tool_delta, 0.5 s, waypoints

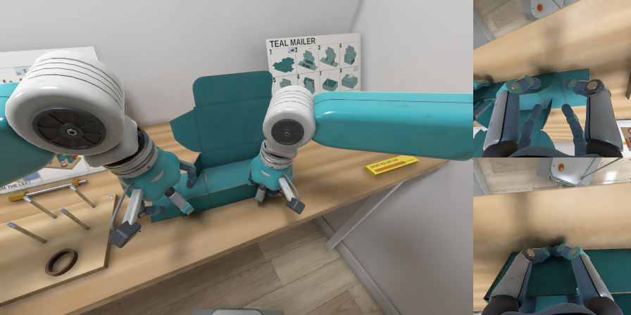R 64 335 238, -5 99 11, -87 -10 48, 1, tips 0 -7 123, 8 0 123, 0 7 123, -7 0 122. L -116 276 186, 11 97 21, -67 23 -71, 51, tips 0 33 123, 32 0 123, 0 -32 123, -32 0 123. Base. Head 1 43. Camera 1169, 0 68 73, 100 0 0

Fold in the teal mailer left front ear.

R500498514501501500499t500512493i484500490m500483490r517500490 L489495549501501501501t500500501i500500500m500500500r500500500 B500500500 E500500
